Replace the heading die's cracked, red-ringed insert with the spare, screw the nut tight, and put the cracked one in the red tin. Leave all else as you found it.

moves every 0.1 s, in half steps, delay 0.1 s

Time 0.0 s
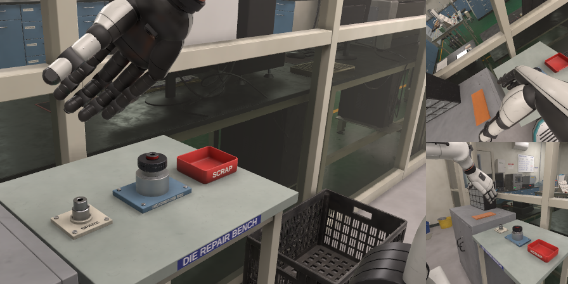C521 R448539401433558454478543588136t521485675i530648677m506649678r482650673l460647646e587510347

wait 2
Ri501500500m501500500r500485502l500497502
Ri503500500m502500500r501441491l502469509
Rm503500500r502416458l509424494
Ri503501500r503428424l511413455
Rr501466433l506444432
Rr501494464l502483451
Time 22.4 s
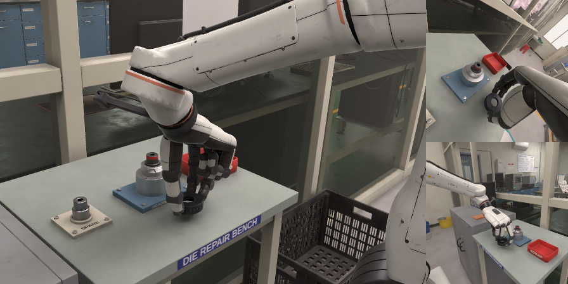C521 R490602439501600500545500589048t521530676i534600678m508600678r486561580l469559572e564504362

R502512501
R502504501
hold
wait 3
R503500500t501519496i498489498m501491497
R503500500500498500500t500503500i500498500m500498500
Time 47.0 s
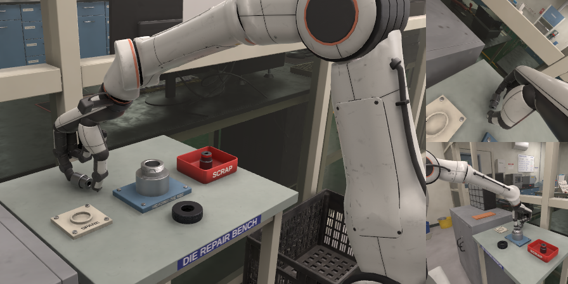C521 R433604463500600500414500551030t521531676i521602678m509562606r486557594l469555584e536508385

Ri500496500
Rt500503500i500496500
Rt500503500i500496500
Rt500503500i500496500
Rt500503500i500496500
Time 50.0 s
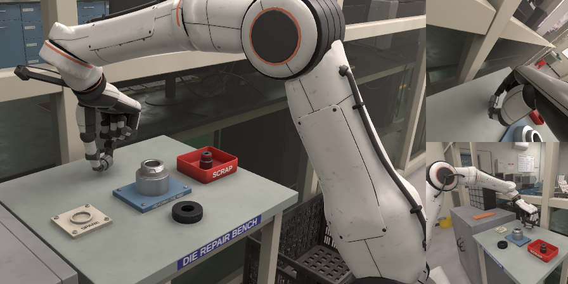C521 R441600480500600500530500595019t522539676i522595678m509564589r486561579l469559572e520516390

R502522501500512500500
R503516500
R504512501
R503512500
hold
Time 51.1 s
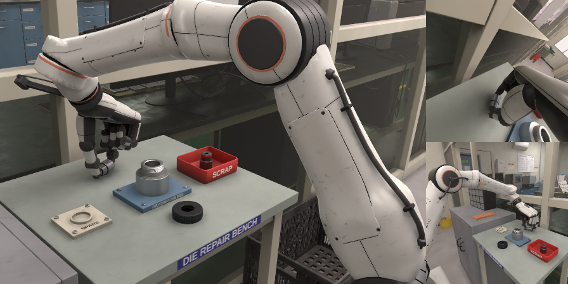C521 R441604480500600500535500594017t522540676i522593677m509564589r486561579l469559572e518518391

Rt500499500i500501500
Rt500499500i500502500
Rt500499500i500502500
R503496500t500498500i500503500
R503476500t500492500i500509500m500499506r500498505l501498504
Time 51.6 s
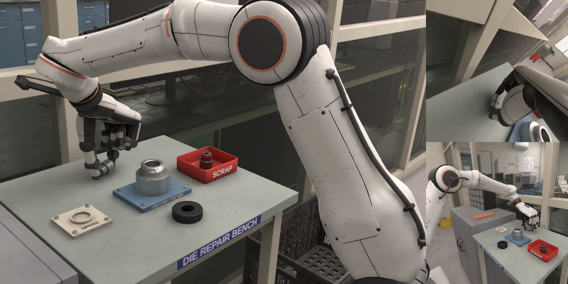C521 R441605480500600500535500594020t522538676i522595678m509564589r486561579l469559572e518518391

R502454501t500491500i500508500m500498510l500498504
R500444497502494497500t500494500m500497511r500497510l501497508
R498450496504486491500m499500508l501498506
R496468492506478485500m499500506r500500505l501500505
R496488492507474483500r500500503l500500502
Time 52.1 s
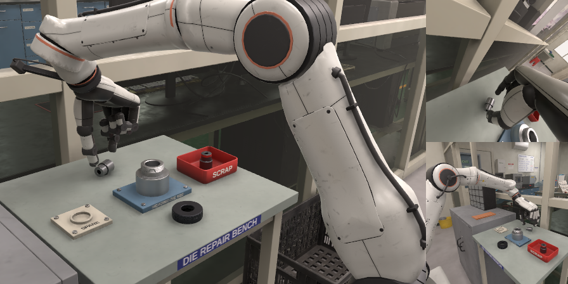C521 R441594480503600502530498595032t522529676i522604678m509561601r486558589l470556580e519516390

R495498489508470481500t499500500m500500503r500500503l500500503
R495498489510470483500
R495500489510470483500r500499502
R495500489507470483500l501500501
R497498490507470483500
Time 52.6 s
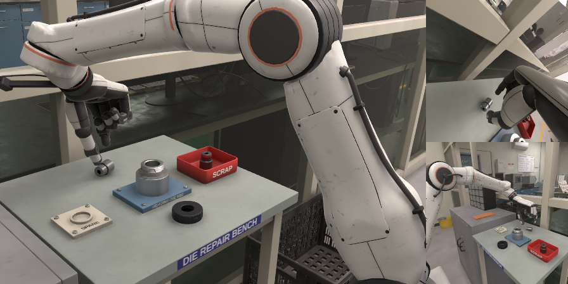C521 R440593478518597512502487599032t521529676i522604678m509561605r486558593l469556584e520515386

R498498489510470483500
R496500488510470483500
R498500489509470484500
R498500489507470483500
R498498489507470483500
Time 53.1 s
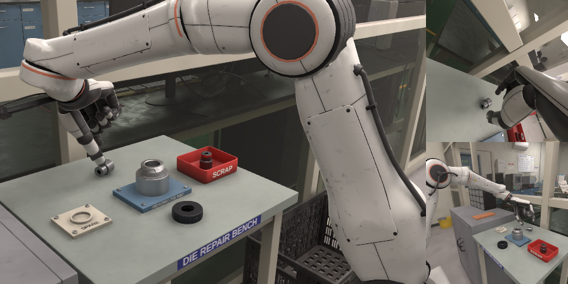C521 R439593476529592527470482594032t521529676i522604678m509561605r486557593l470556584e523512383

R498498489510470483500
R500500490509472484500
R500500490507472483500
R500500490507470483500
R498500489510470483500
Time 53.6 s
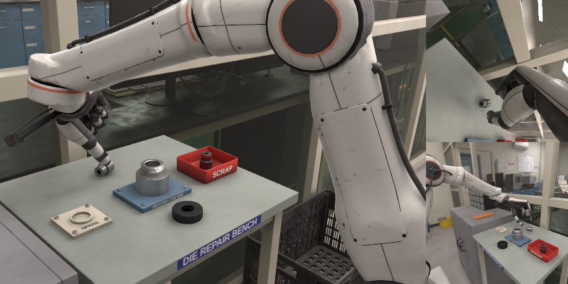C521 R438593474535583543443483580032t521529676i522604678m509561605r486557593l470556584e527510380

R501500488510470483500
R501502488507470483500
R503498490507470483500
R503500490507470483500
R501502491507470483500
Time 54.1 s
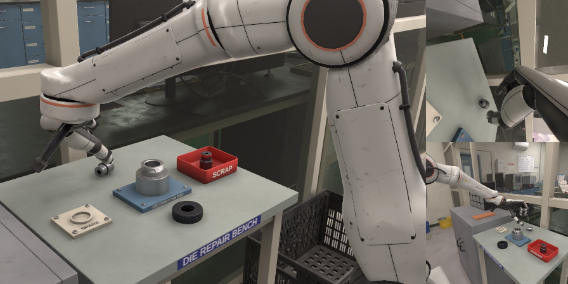C521 R438593472534573560420489558032t521529676i522604678m509561605r486557593l470556584e532508377

R502510494506472485500
R505514496506476487500
R504514498505482489500
R503510500503488492500
R503504500500494497500
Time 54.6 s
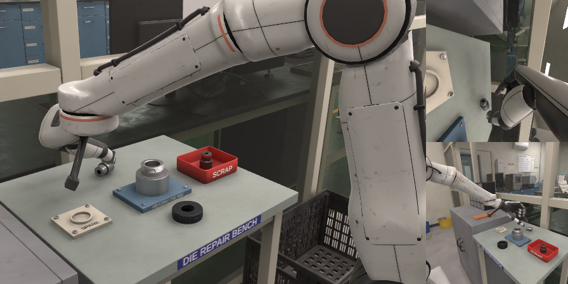C521 R438595472528564572407499537032t521529676i522604678m509561605r486557593l470556584e536507376

R503498500500498500500
hold
hold
R507512510t500502500i499498500
R511526520t500504500i499496500
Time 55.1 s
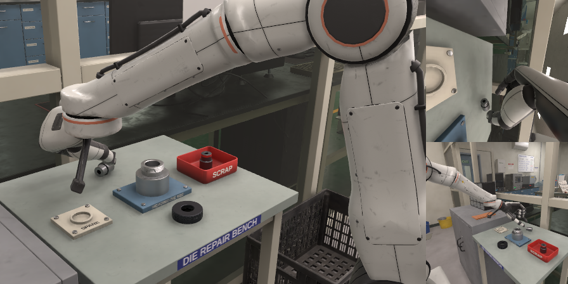C521 R438596471527563573406500534032t521529676i522604678m509561605r486557593l470556584e536507376

R511532520t500504500
R506526512t500504500i500495500
R505522506t500503500i500495500
R504520505t500499500i500499500
R503514502t500504499i500495499m500500499r500500499l500500499
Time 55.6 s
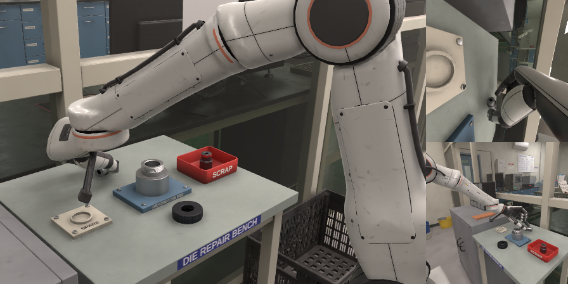C521 R439603475527563573406500534025t521534676i521599678m509561605r486557593l470556584e534508378

R502504501t500501500i500498500m500501500r500500501l500500501
Rt500503500i500496500r500501500l501500500
Rt501507499i501492499m500500497r500501497l501500497
Rt500500501i500499500m500500501r500501500l501500500
Rr500500501l500500501
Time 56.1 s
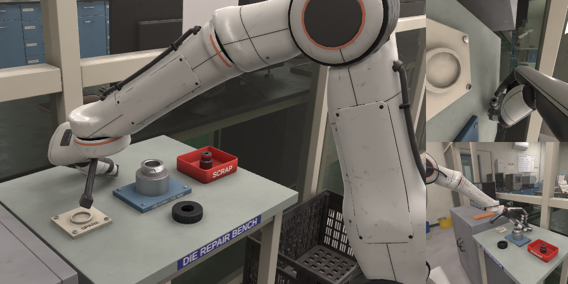C521 R439605476527563573406500534016t522539676i522593677m509562603r486558592l470556583e533508379

Ri499504501
Rt500499500
Rt500504500i500498500
Rt500507500i500494500
R500500500
Rt500506500i500495500
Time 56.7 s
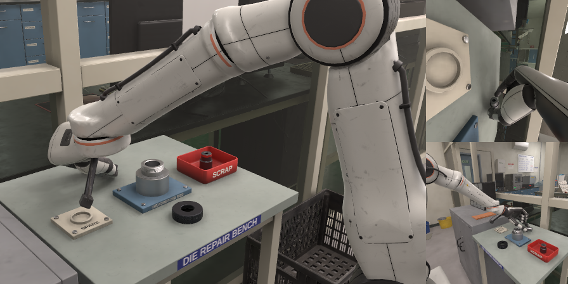C521 R439605476527563573406500534017t522540677i522594678m509562605r486557594l470556585e533508379

Rt500505500i500494500
Rt500505500i500494500
Rt499502500i500494500
Rt500504499i500496499
Rt501510497i502491497m500500497r500500497l500500497
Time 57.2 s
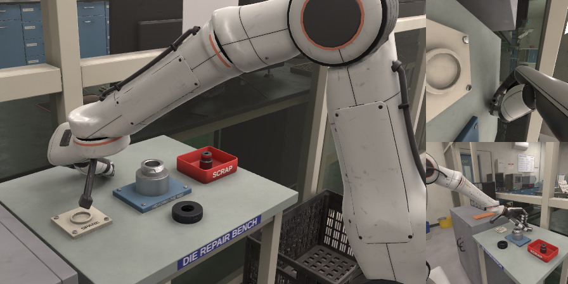C521 R439605476527563573406500534008t521545677i522587679m509562606r486557594l470556585e532508379

Rt502516495i503485495m500499495r500500496l501500496
Rt502517494i503484494r500500496
Rt501517495i502483495m500500495r500500496l501501496
R503494500m500500495r500500496
R503478500r500500496l501501497
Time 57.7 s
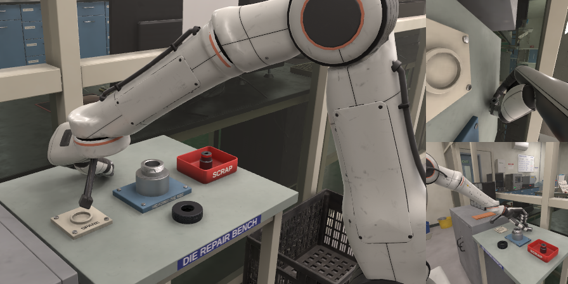C521 R439605476527563573406500534005t522547676i523586678m509561601r486557589l470556580e532508379

R503462500499502504500m500500496r500501496l500501497
R506456499497510510500m500500496r500501496l500501497
R510460497494516518500
R511464495493520524500m500500496r499501496l500501497
R513470495493524527500
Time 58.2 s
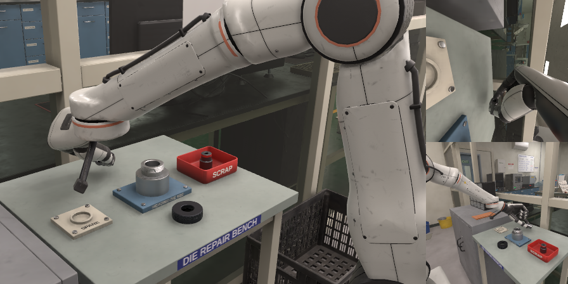C521 R440597476526567570409493540005t522547677i522586678m509562594r486558583l470558575e536507377

R512472496493524527500t502517495m500501497r499501497l500501498
R514472498493524527500m500501497r500502498l500501499
R515472496493524527500
R515472496494524525500
R515474496494524525500
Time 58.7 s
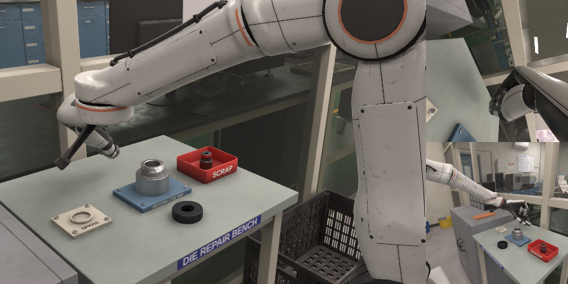C521 R443590474521579558426473562006t522547677i522586678m509563589r486560580l469560573e542505374

R513474495493524527500
R513472495493524527500
R515472496493524527500
R515472496493524527500
R515474496493524527500
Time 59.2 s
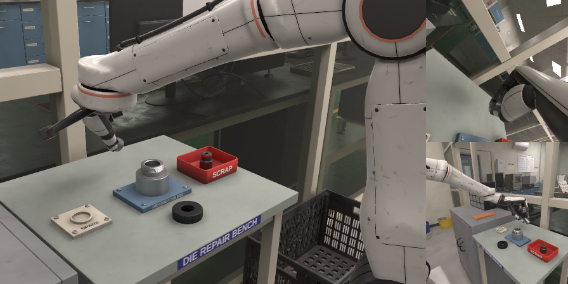C521 R446584472512586550449462577006t522547677i522586678m509563589r486560580l469560573e545505372

R515474496494524525500
R518476496494526525500
R520480492493524527500
R524486490493524527500
R528488488493524527500
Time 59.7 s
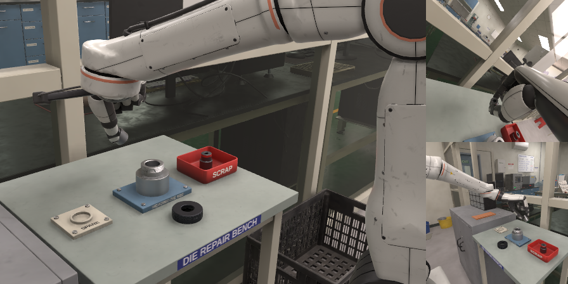C521 R449578471499590543479458588006t522547677i522586678m509563589r486560580l469560573e549504369

R529492486491524526500
R529494486491524526500
R529494486493524527500
R529492486493524527500
R531494488491524526500
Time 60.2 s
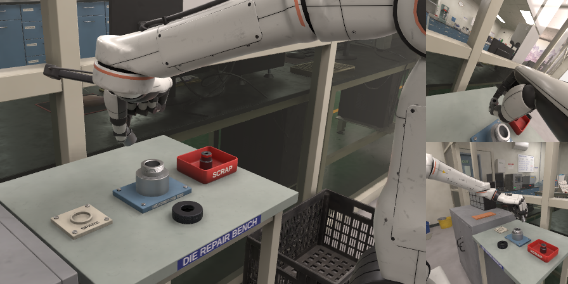C521 R457577466482590539514463592006t522547677i522586678m509563589r486560580l469560573e557503365

R531494488491524526500
R529496486491524526500
R529494486491524526500
R530496485493522524500
R530496485493524527500
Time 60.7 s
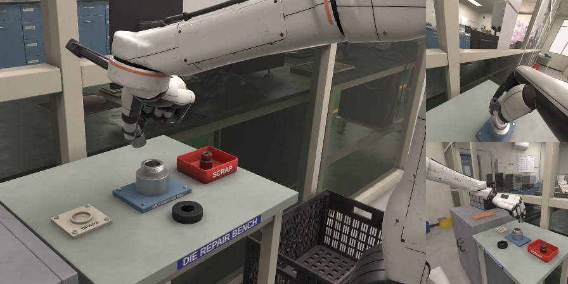C521 R463576463469587538540476588006t522547677i522586678m509563589r486560580l469560573e563504363

R530496485493524527500
R529498486491522526500
R529500486493522524500
R523510489493518520500
R513518492495512514500
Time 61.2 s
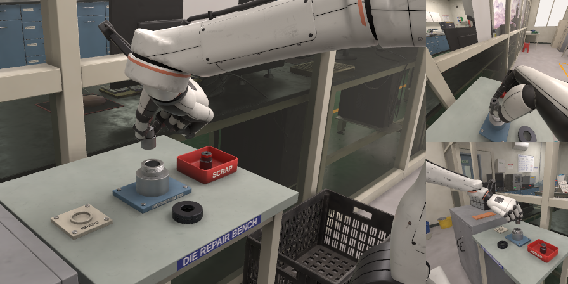C521 R470575459456580541562494578006t522547677i522586678m509563589r486560580l469560573e570505359

R507526497497506505500
R503528500
R500520500
R500508500500500500500
hold
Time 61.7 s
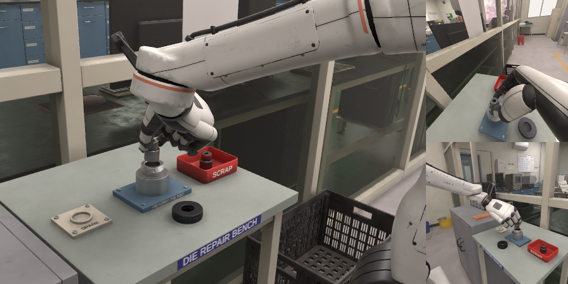C521 R472581458453578542567500574006t521547677i522586678m509563589r486560580l469560573e570504359

hold
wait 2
R502500501
R500502503
R500506503
R502508501
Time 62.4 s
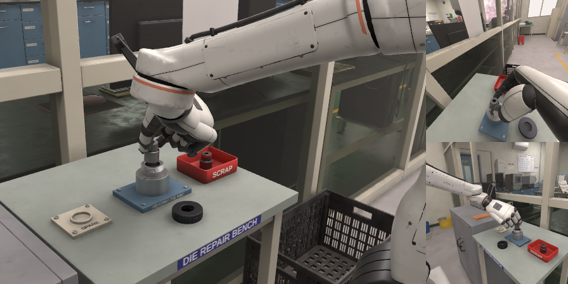C521 R472582458453578542567500574006t521547677i522586678m509563589r486560580l469560573e569504359

R503508500
R501508498
R501510498
R500510500
R500512500
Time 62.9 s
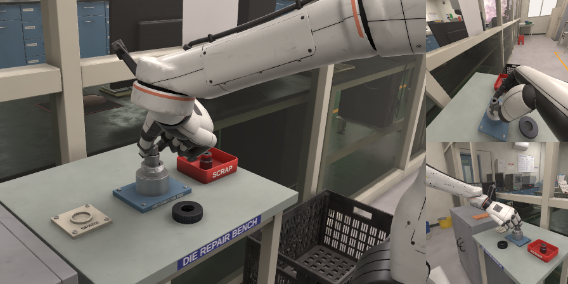C521 R472584458453578542567500574006t522547677i522586679m509563589r486560580l469560573e569504360

R498516499
R500498500500500500500
hold
R500490500
hold
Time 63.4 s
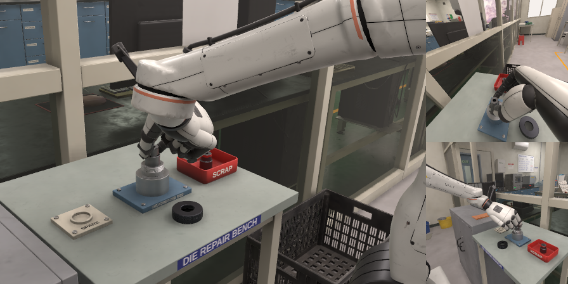C521 R472584459453577543567500574006t522548676i522586679m509563589r486560580l469560573e569504360

hold
hold
R501500498
R501502498t501516496i503482494m500501500r499501499
R500504500
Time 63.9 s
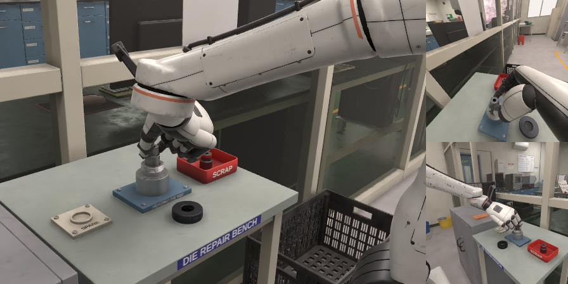C521 R472584458453577543567500574006t522548676i522586679m509563589r486560579l469560573e569504360

R500506500
R500510500
R498512499
R499506502
R500504500
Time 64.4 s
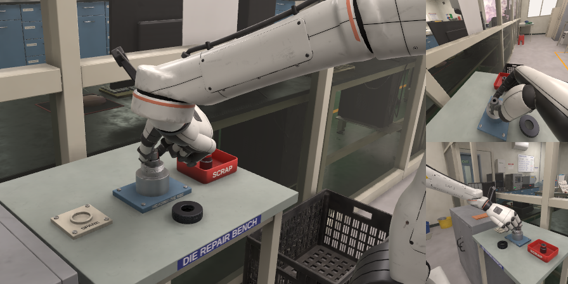C521 R472587458453577543567500574006t521547677i522586678m509564589r485561579l469560572e568504360

R501504498
hold
hold
R502500501499498502500t502512497i502487496
Rt501504499i501495499
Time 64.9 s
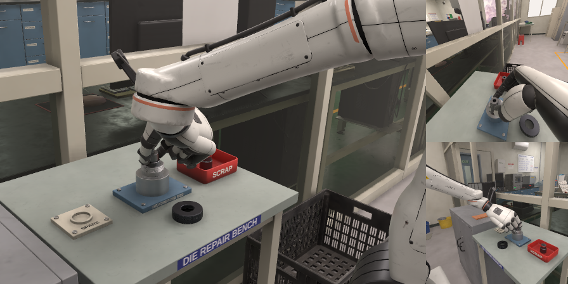C521 R472587458453577543567500574006t521547677i522586678m509564589r485561579l469560572e568504360

R500498500500496500500t500499500i500501500
Rt500499500i500501500
R503498500500498500500t500498500i499501500
R503496500500498500500t500498500i499502500
R503484500500502500500t500494499i499505499m500499502r500499502l500499502
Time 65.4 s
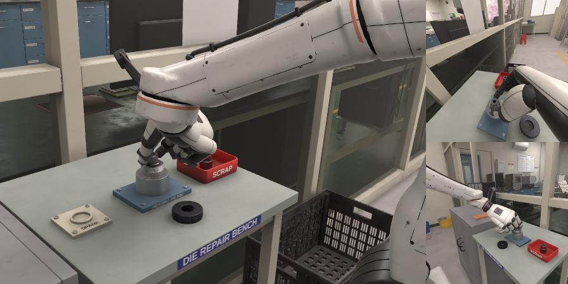C521 R472587458452577541565500576010t520545677i522589679m509564589r485561579l469560572e569504359

R500468500498504499500t501490500i500511499m500500503l500500504
R500456500496500495500t501486500i500514499m500498510r500497509l500498505
R499450502495496489500t501484500i500516500m500499506r500498506l502497508
R500456503495494489500t500487500i500512500m499498511
R500470503496496492500m499500508r500500503l501500504
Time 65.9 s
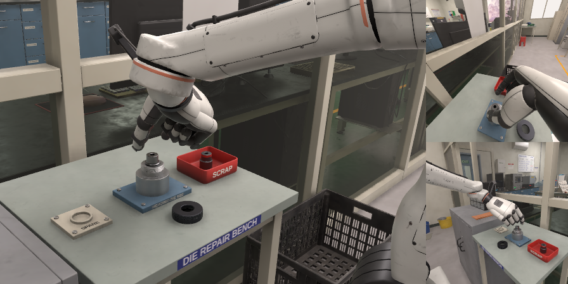C521 R471577458456581539564499577035t521528677i521606678m509562597r486558587l469556580e570505359

R500486503i500502500r500500503l500500503
R500496500
Rm500500501r500500503
Rr500500503l501499501
hold
Rr500500502
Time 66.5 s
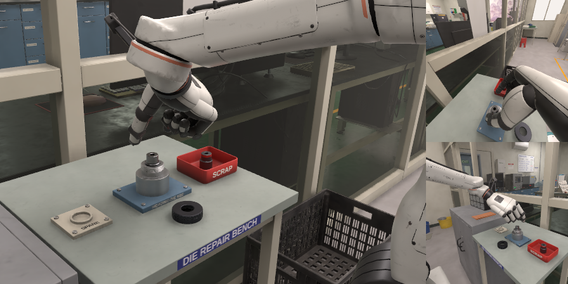C521 R472575458457582537563498577042t521523677i521610678m509562605r486557593l470555585e570505359

R500500503
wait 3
Rt500499500i500502500m500500501
Rt500491501i502512502m499501516
Rt500478502i506525502m498513545
Rt501472500i508528500m499554566
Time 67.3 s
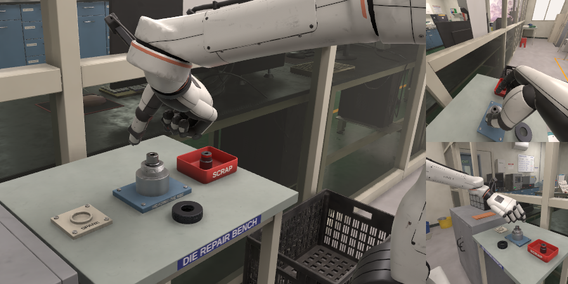C521 R472575459457582537563498577045t521521677i522614679m508561609r486557594l470555585e570504359

Rt500471497i508525497m501583553
Ri507514497m502573525
Ri504507498m502535503
Rm501512499
R500500500
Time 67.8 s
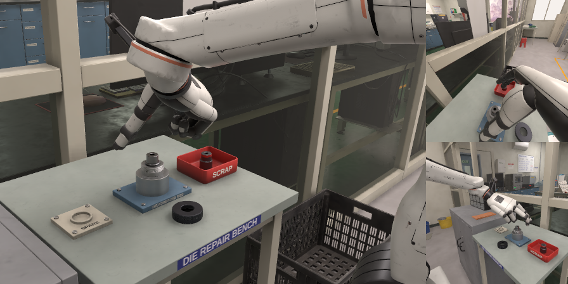C521 R472575459457582537563498577136t521485675i533647677m509645677r486557594l470555585e570504359

Rm500503501
hold
hold
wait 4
R507498493496496495500t500506501i500496501m500499499
R515498486494490488500t500512501i500489501m500493499
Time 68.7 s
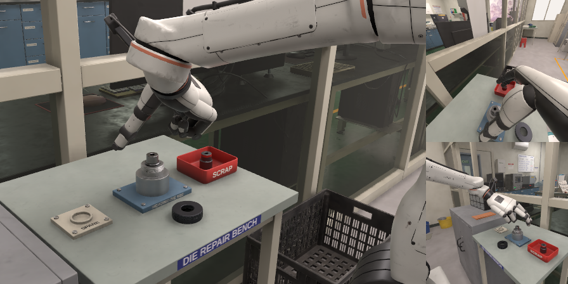C521 R472575458457583537563498578136t521484675i533648677m509649678r486557594l470555585e570504359

R521496481489486480500t500516501i500485501m500488500
R527496475487484476500t500513500i500487500m500487500
R528496471486482475500t500512500i501488500m500487501
R528498471484482474500t500513500i501488500m500488500
R528498471484482471500t500515500i500488500m500488500
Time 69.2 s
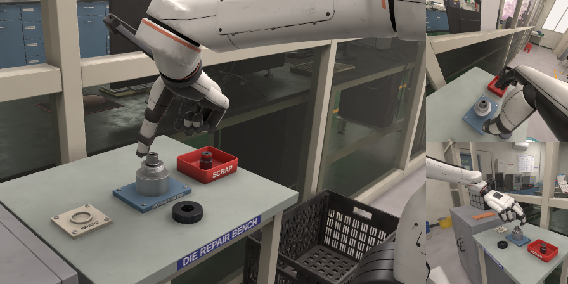C521 R479575451471593521550496586103t521505676i534628678m509632678r486557594l470555585e573505356

R528498471484482471500t500513500i500488500m500488500
R528498471485480472500t500510500i500489500m500488500
R528506471485480472500t500502500i500495500m500488500
R524526473486484475500t500502500i500496500m500495500
R517550480488488482500t500497500i500499500m501500500
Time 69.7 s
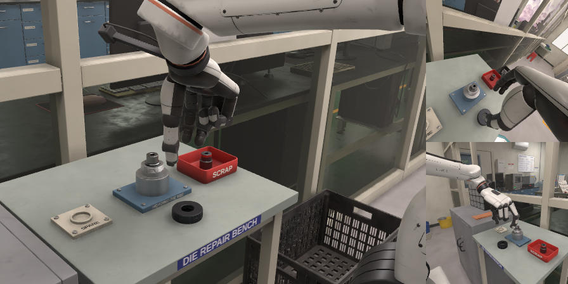C521 R488577441495600503532499595071t521520677i534612678m509612678r486557594l470555585e575505356

R510570490493494490500t500503500i500497500m500500499r500500499
R505580496498498496500t500501500i500499500m500497500r500499500
R501566498t500504500i500498500m500498500
R501544498t501510499i499495499m500495499r500500497l501501497
R500520500t500502500i500499500m500499500r500501500l501500500
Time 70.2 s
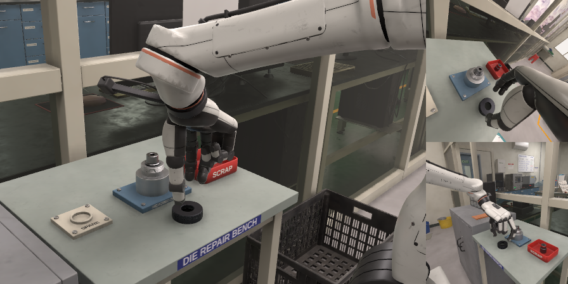C521 R490594439501600500529500596067t521522677i534610678m509611678r486557593l470555584e572505357

R500506500t500499500i500502500r500500501l500500501
hold
Rt500497500r500500501
R502500501
hold
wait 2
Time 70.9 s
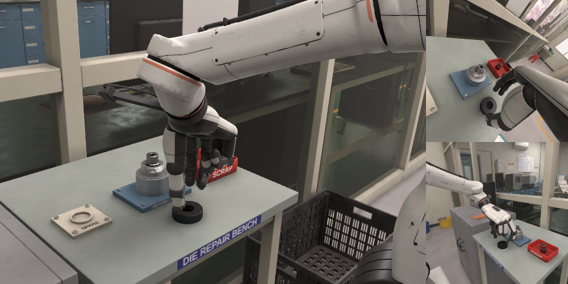C521 R490596439500600500529500596066t521523676i534610678m509610678r486557594l469555585e571505358

R501518498
R501536498
R501540498
R501532498
R500520500
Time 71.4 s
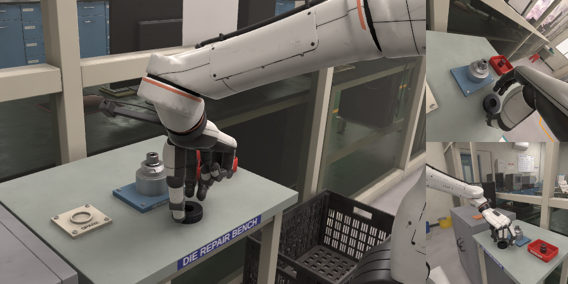C521 R490604439500600500529500596066t521523676i534610678m509610678r486557594l469555585e569504359

R502506501
hold
hold
R500500500
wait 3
Rt500506500i500495500m500495500
Rt500511500i500489500m500489500
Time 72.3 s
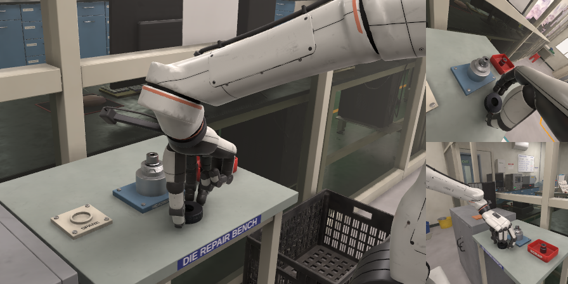C521 R490604439500600500529500596066t521523676i534610678m509610678r486557594l469555585e569504359

Rt500512500i500488500m500488500
Rt500504500i500499500m500499500l501500499
Rt501517496i499495498m500495497r500500497l501501497
Rt503533491i498488497m499488495r500500496l501501496
Rt503538489i498482496m499482494r500500496
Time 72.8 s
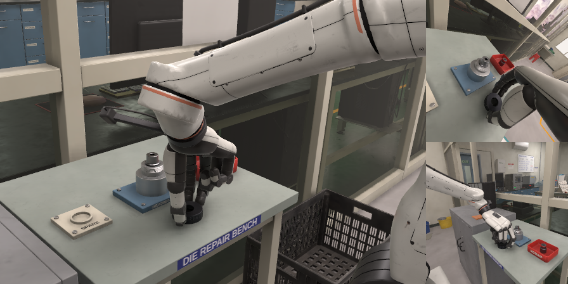C521 R490604439500600500529500596052t522530677i534603678m509603678r486557593l470556584e569504359

Rr500500496l501501496
R502486501t503537489i498478495m500479494r500500496
R502464501r500501496l501501497
R500438500500498500500t504538488i497480495r500501496l500501497
R500414500500496500500
